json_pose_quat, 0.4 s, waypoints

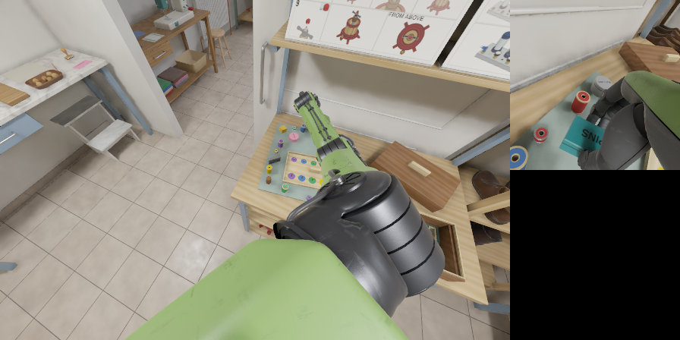R 426 -651 949, 12 -11 -99, -63 -77 1, 31, tips 15 23 124, 24 70 125, 6 69 125, -10 42 57. Base. Camera 106 -41 1566, 43 -31 -85, -59 -81 0
{"arm": {"position": [0.426, -0.651, 0.949], "rotation": [0.032, 0.939, -0.335, 0.078], "gripper": 0.031, "thumb": [0.015, 0.023, 0.124], "index": [0.024, 0.070, 0.125], "middle": [0.006, 0.069, 0.125], "ring": [-0.010, 0.042, 0.057]}, "base": [0.000, 0.000, 0.000]}

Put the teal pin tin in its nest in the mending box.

{"arm": {"position": [0.358, -0.522, 0.968], "rotation": [0.084, 0.966, -0.235, 0.069], "gripper": 0.016, "thumb": [0.016, 0.036, 0.122], "index": [0.023, 0.063, 0.124], "middle": [0.006, 0.063, 0.124]}}
